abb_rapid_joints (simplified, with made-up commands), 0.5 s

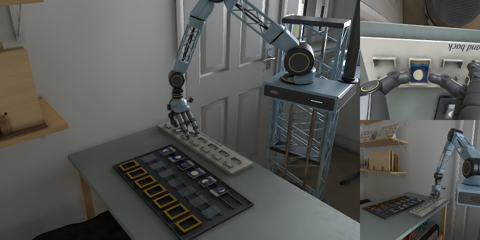R joints 67 47 12 113 -15 23 -120, 382 -484 37, 2 5 -100, 25 97 6, 37, tips 0 -31 157, 30 115 164, 0 29 160, -30 116 165. Torso joints 578. Base. Camera 1634 594 882, -68 -59 -43, -64 77 -3
MoveAbsJ [67.3,47.1,11.8,113.5,-15.4,22.7,-119.9], v10, fine, tool0;
g_MoveTo 37.0;
Set_thumb [0.0,-31.4,157.4];
Set_index [30.3,115.2,164.1];
Set_middle [0.0,28.9,159.9];
Set_ring [-30.3,115.9,164.6];
Set_torso [577.9];
Set_base [0.0,0.0,0.0];

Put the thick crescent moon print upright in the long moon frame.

MoveAbsJ [56.9,43.8,11.3,111.1,-13.8,27.2,-110.8], v300, fine, tool0;
g_MoveTo 43.1;
Set_thumb [0.0,-33.7,157.4];
Set_index [30.3,124.1,157.1];
Set_middle [0.0,31.9,159.9];
Set_ring [-30.3,121.5,159.5];
